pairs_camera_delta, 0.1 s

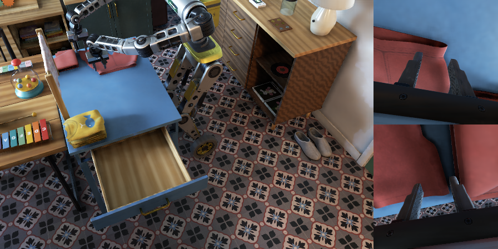R -634 -452 1869, -5 66 75, -92 27 -30, 44. L -489 -323 1758, -10 48 87, -92 30 -26, 43. Base. Camera 1949, 0 -65 -76

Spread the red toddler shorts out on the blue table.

R: position x=-2 y=+8 z=+9 rotation rx=+0.0 ry=-0.1 rz=+0.1 | L: position x=+1 y=+10 z=+8 | base forward=+0 left=+0 turn_left=+0.0
